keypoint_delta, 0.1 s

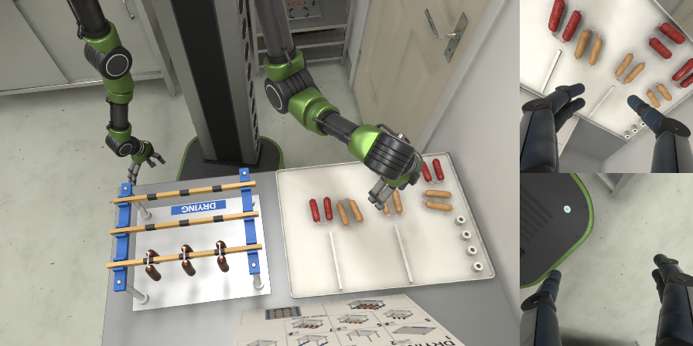R -533 1337 796, -12 99 -12, -69 -17 -70, 126, tips 0 -75 146, 12 74 147, -12 74 147. L 268 881 438, 0 100 -4, 82 2 57, 60, tips 0 39 145, 12 -38 147, -12 -38 147. Base. Camera 1820, -5 87 50, 100 6 0

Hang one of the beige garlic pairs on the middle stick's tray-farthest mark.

R500500500t500500500i500500500m500500500 L566527521485498526519501490t500500500i500499500m500499500 B500500500
